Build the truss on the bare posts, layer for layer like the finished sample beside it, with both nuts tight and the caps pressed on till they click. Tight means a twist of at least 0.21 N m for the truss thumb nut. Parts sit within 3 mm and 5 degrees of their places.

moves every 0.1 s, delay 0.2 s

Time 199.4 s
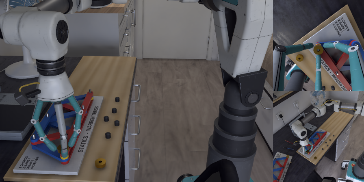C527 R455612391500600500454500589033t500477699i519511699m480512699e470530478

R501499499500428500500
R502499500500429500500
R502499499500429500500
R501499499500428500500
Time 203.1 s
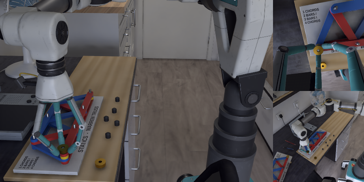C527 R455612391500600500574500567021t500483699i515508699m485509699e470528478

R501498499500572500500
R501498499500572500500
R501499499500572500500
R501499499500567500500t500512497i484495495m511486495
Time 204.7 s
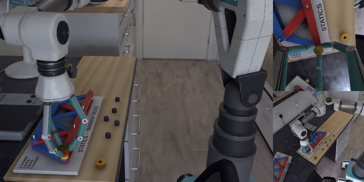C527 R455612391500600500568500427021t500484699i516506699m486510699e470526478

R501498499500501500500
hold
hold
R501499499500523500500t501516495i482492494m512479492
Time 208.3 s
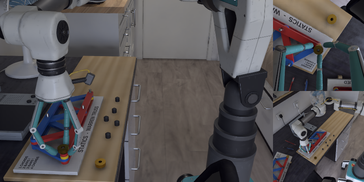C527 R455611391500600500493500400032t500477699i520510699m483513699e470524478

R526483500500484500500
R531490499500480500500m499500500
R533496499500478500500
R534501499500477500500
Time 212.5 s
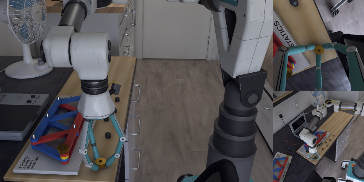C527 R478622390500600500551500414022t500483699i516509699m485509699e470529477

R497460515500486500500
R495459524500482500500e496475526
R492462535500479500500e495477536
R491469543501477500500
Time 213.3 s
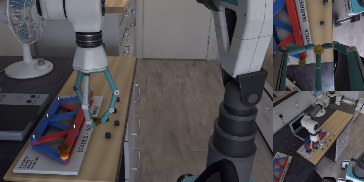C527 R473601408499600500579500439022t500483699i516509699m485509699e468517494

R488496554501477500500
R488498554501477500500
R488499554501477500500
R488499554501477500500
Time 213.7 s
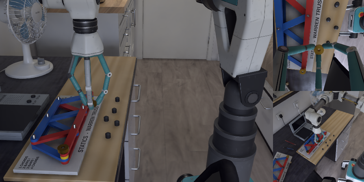C527 R468599426500600500593500463022t500483699i516509699m485509699e467516513

R488499554501477500500
R488499554500477500500
R488499554500477500500i485492494m513494495
R488499553501478500500e520503549
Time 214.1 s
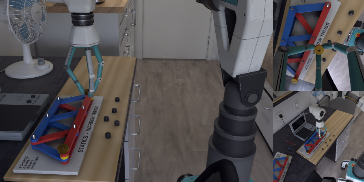C527 R463599445500600500599500489022t500483699i516509699m485509699e470518531

R489499549501479500500e520502543
R490499544501481500500e520502539
R491502537501484500500t500505499i491494497m509496498
R493505531501487500500
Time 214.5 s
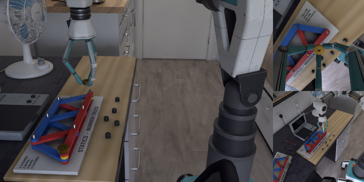C527 R459599463500600500599500514021t500484699i515509699m485509699e477519548

R496510521i490494496m509496497
R498512512500492500500
R500509504500476500500
R500505500500455501500
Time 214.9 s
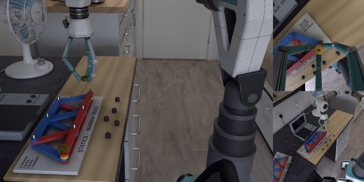C527 R456601473500600500596500528022t500483699i516509699m485509699e482521557

R501502499500439501500e501503502
R501501499500432500500
R501501499500430500500t500508498i488493496m511495497
R501501499500430500500t500509497i486493495m512494496
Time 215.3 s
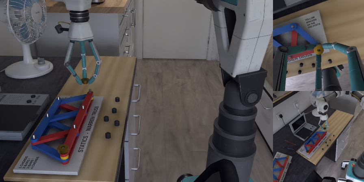C527 R456604474500600500570500571022t500483699i516509699m485509699e482523558

R502501499500430500500t500510497i485492495m513494495e501503502
R502501500500430500500
R501500499500430501500t500509497
R501501499500429501500e501501501
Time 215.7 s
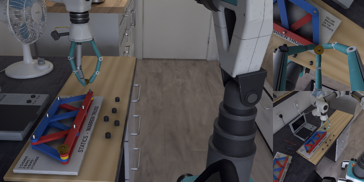C527 R456604474500600500496500600022t500483699i516509699m486509699e482524558

R501501499500429500500
R501501499500429500500
R501501499500430500500
R501501500500430500500
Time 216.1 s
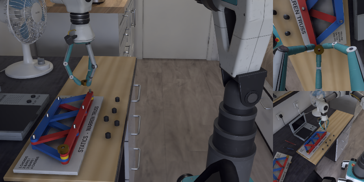C527 R456605474500600500424500565022t500484699i516509699m486509699e482524558

R501501500500430500500e501502502
R501501499500430500500
R501501499500430500500
R501500499500433500500
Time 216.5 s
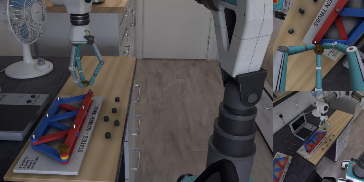C527 R456606474500600500401500489022t500484699i516509699m486509699e482526558

R501500499500452500500
hold
R501499499500491500500
Rt500505499i489494496m509496497
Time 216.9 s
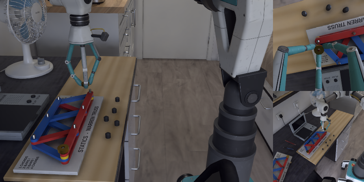C527 R456607474500600500430500428022t500484699i516509699m486509699e482526558

hold
hold
R505500499
R508501499
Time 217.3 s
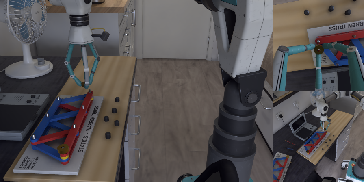C527 R456607474500600500433500426022t500483699i516509699m486509699e482527558

R511501498e502498503
R511502498
R509502498
R505504499
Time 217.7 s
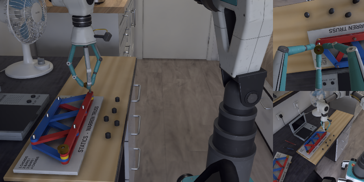C527 R458607474500600500433500426022t500483699i516509699m486509699e482527559

R502505500
R501506500
R501506499
R501505499
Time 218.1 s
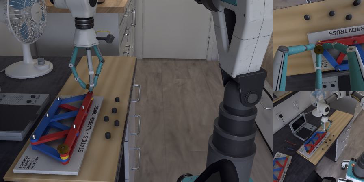C527 R460609473500600500433500426022t500483699i516509699m486509699e482527559

R501503499
hold
hold
R502500499500522501500
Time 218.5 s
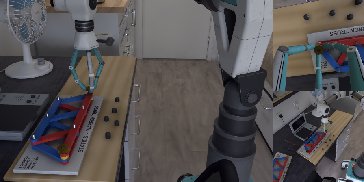C527 R460611473500600500433500426022t500483699i516509699m485509699e482527559

R502500499500545500500
R502499499500562500500i488495496m508495497e501500501
R501499499500568500500t501507498i487494496m509494497
R501499499500569500500t501508498i486493495m511493496
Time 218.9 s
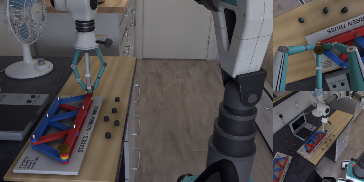C527 R460611473500600500414500449022t500483699i516509699m486510699e482528559

R502499499500570500500t501506498i488495496m508496497
R502499499500570500500e501500501
R501499499500570500500
R501499498500570500500
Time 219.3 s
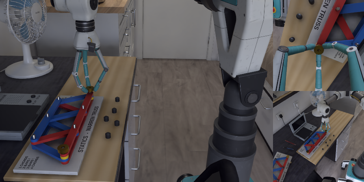C527 R460611473500600500403500526022t500483699i516509699m486509699e482528559

R501499499500570500500
R501499499500570500500e501500502
R501499499500570500500
R501499499500570500500
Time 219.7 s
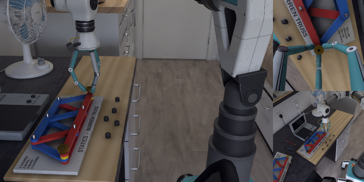C527 R460611473500600500453500588022t500483699i516509699m486509699e482528558

R501499499500570500500e501500502
R501499499500570500500
R500499499500570500500
R500499499500570500500e501500502
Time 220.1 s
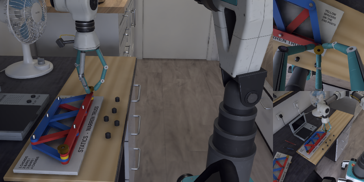C527 R460611473500600500532500595022t500483699i516509699m485509699e482528558

R500499499500570500500
R501499499500569500500
R501499499500569500500
R501498500500570500500e501499501
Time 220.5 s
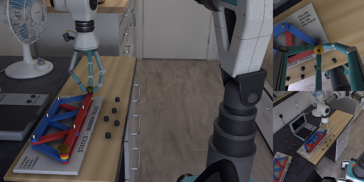C527 R460611473500600500591500542022t500483699i516509699m485509699e482527558

R501498500500570500500
R501498500500570500500
R501499500500570500500m509494497
R501499500500570500500m508495498e501500501
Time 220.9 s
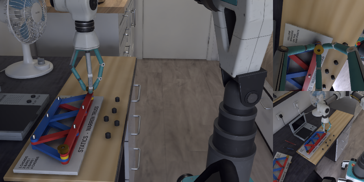C527 R459611473500600500593500464022t500483699i516509699m485509699e482527558

R501498500500570500500
R501498500500570500500
R501499500500566500500e501500502
R501499499500547500500
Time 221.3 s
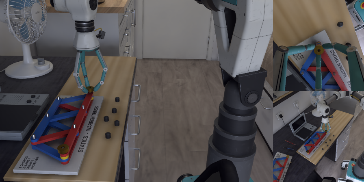C527 R460611473500600500537500407022t500483699i515509699m485509699e482527558

R501498499500526500500
hold
hold
R501499499500500500500
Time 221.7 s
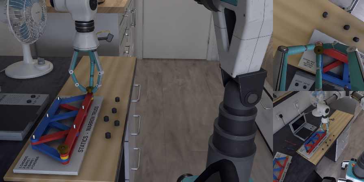C527 R460611473500600500487500401022t500483699i516509699m485509699e482527558

hold
R501499499500499500500t500503499i494497498m504498498
R501498499500497500500t500501500i500500501m500500501
R501498499500484500500t500499500i501501500m499501500
R501499499500463500500t500498500i501501500m499501500
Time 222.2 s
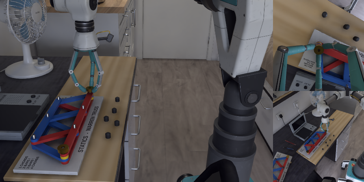C527 R460611473500600500487500401023t500483699i516509699m485509699e482527558

R501499499500444500500i502501499m498501499
R501499499500433500500t500498500m498501500e501500501
R501499499500430500500
R501499498500429501500t500498500m498501500
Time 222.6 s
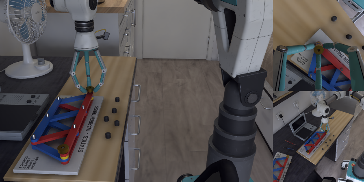C527 R460611473500600500530500405028t500480699i518511699m483510699e482528558

R501499498500428501500
R501499499500428501500i501500500e501500501
R502498499500428500500t500499500
R502498499500428500500
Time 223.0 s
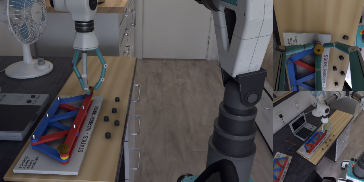C527 R459611473500600500591500458031t500478699i519511699m481511699e482528558

R502499499500428500500
R501499499500428501500e501500501
R501499499500428501500
R502498499500428501500
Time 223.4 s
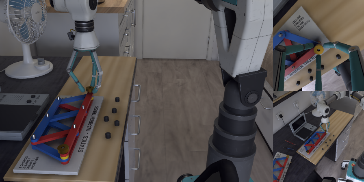C527 R460611473500600500592500539032t500477699i519511699m480511699e482528558

R502499499500428500500
R502499500500428500500e501500501
R501499500500429500500
R502499500500428501500
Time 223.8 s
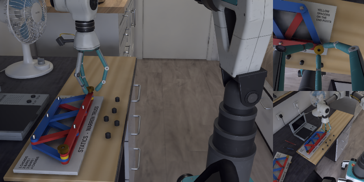C527 R460611473500600500532500595032t500477699i519511699m480511699e482528558

R502499500500428501500
R502499500500428500500e501500501
R501499500500428500500
R500499500500429500500
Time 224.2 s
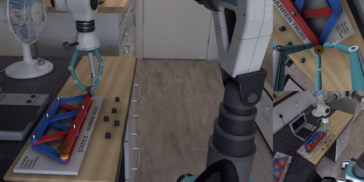C527 R460611473500600500451500587032t500477699i519511699m480511699e482528558

R501499500500428500500
R501499500500428500500e501500501
R500498499500428501500
R500498499500428501500
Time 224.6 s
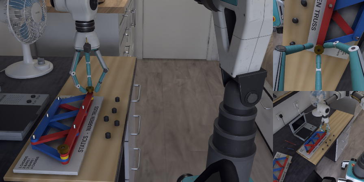C527 R460611473500600500403500523032t500477699i519511699m480511699e482528559

R500499499500428501500
R501499500501428500500e500500500
R501499500501441500500
R501498499500463500500
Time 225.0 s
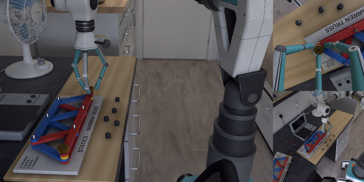C527 R460611473500600500418500443032t500477699i520511699m480511699e482528559

R501499499
hold
hold
hold
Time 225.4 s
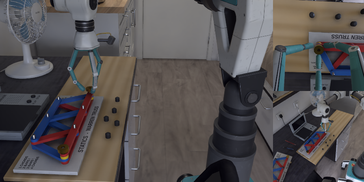C527 R460611473500600500449500414032t500477699i519511699m480511699e482528559

R501499499501502500500t500502500i499500500m502499500
R501499499501504500500t500504500i497498500m504498500
R501499498500508500500
R501499498500515500500t500504500i497498500m504498500
R502499499500532500500t500504500i501501500m504498500
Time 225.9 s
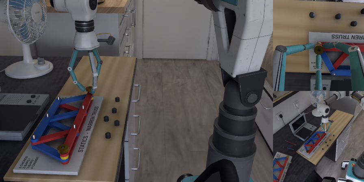C527 R460611473500600500448500415029t500480699i518510699m482510699e482528558

R501499499500550500500t500499500i499500500m501499500e501499501
R502499499500563500500t500503499i494497499m505495498
R502499499500568500500t500507497i490495497m508492496
R502499499500570500500t500507498i493497498m507494497
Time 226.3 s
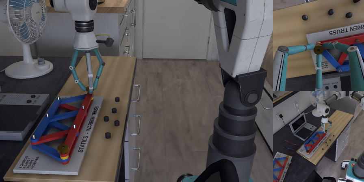C527 R460611473500600500424500435025t500482700i518510699m485511700e482528558

R501499499500571500500t500507498i492496497m508494497e501500502
R501498499500571500500
R501498499500571500500i492495497m509494497
R501498499500571500500t500507498
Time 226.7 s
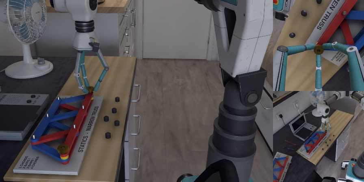C527 R460611473500600500400500510023t500482699i516509699m485509699e482528558

R501499499500571500500e501500501
R501499499500571500500i491495497
R501498499500571500500t500508498m509493497
R501498499500571500500
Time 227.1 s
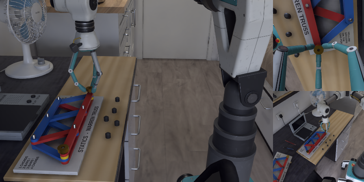C527 R460611473500600500440500580022t500482699i516509699m485509699e482528558

R501498499500571500500i490494497m510493496e501500501
R501499499501571500500
R501499499501571500500t500509497
R501499499500571500500i489494496
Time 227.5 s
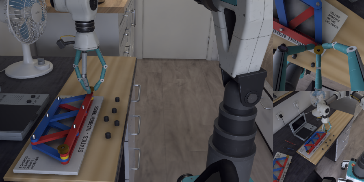C527 R460611473500600500518500598022t500482699i516508699m485509699e482528558

R501498500500571500500m510492496e502499503
R501498500500571500500i488494496m511492496
R501498500500571500500
R501499499500571500500t500510497i489493496
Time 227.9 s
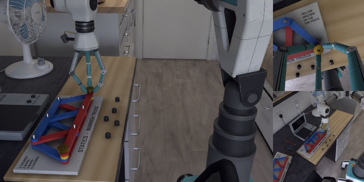C527 R460611473500600500584500554022t500482699i516508699m486509699e482528558

R501499500500571500500e501500501
R501498500500571500500
R501498499500571500500
R501499499500570500500
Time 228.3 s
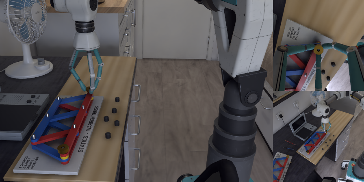C527 R460611473500600500597500475022t500482699i515508699m485508699e482528558

R501499499500570500500e501500502
R502498499500571500500
R502498499500567500500
R502499499500548500500
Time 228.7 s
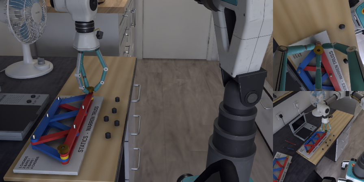C527 R460611473500600500547500412022t500482699i516508699m485508699e482528558

R502498499500526500500
hold
hold
hold
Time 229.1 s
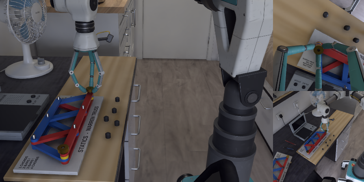C527 R460611473500600500488500401022t500482699i515508699m485508699e482528558

hold
R501498499500498500500t500505499i494496498m506496498
R501498499500493500500t500499500i500500501m501500500
R501498499500475500500i501500500m499500500e501498502
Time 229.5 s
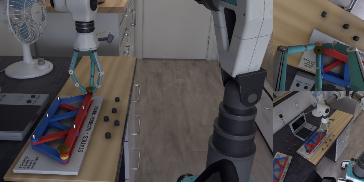C527 R460611473500600500486500401022t500482699i515508699m485508699e482528558

R501499499500455500500t500499500i501501500m499501500
R501499499500441500500t500498500i502501500m499501500
R502499500500435500500i502501500m499502500
R501499500500433500500e502500503
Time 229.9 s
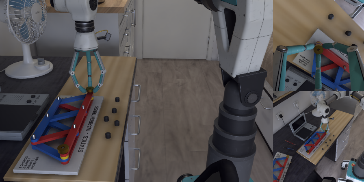C527 R460611473500600500518500402026t500481699i517510699m483509700e482527558

R501499500500433500500m498501500
R501499499500433501500t500499500m498501500
R501499499501433501500i501501500
R501499499500433501500e501500501
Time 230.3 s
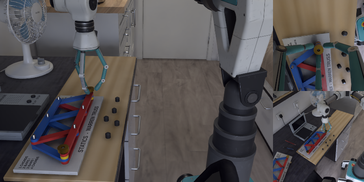C527 R460611473500600500582500442030t500479699i519511699m482511700e482528558

R501498499500433500500
R501498499500433500500t500499501
R502499499500433500500
R501499499500433501500e501500501
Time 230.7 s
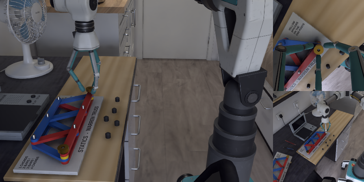C527 R460611473500600500599500516032t500478699i520511699m480511700e482528558

R501499499500433501500
R501498499500433501500
R501499500500433500500
R501499500500433500500e501500501
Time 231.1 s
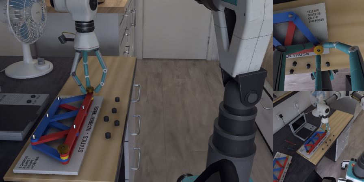C527 R460611473500600500559500581033t500477700i520511699m480511700e482528558

R501499500500433500500
R501499499500433501500
R502499499500433500500
R501499499500433500500e501500502
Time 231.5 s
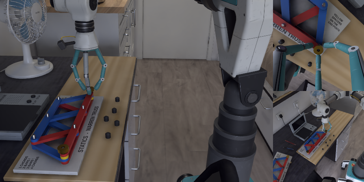C527 R460611473500600500485500599033t500477700i520511699m480511700e482528558

R501499499500433500500
R501498499500432501500
R501499499500432501500
R501499500500433500500e501500501
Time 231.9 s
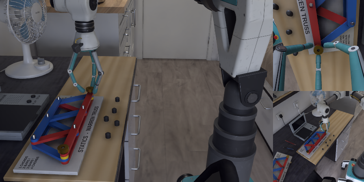C527 R460611473500600500419500559033t500477700i520511699m480511700e482528558

R501499499501433500500
R501499499501433500500
R501499499500433500500
R501499500500433500500e502501503
